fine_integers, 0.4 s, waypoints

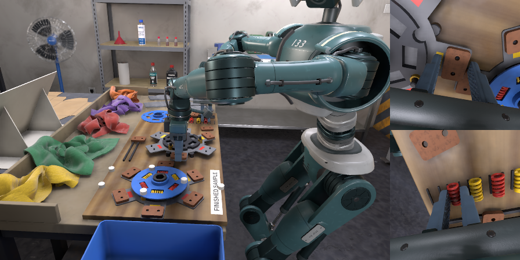R 370 -232 34, 0 0 -100, 100 1 0, 16. L 448 107 45, 1 0 -100, -2 100 0, 40. Base. Camera 366 847 455, 4 -91 -40, -100 -5 2
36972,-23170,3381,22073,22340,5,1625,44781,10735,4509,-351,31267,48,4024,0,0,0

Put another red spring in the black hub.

36865,-23071,4680,22086,22345,-16,0,44784,10738,5199,-355,31255,57,3887,-5,-18,-1
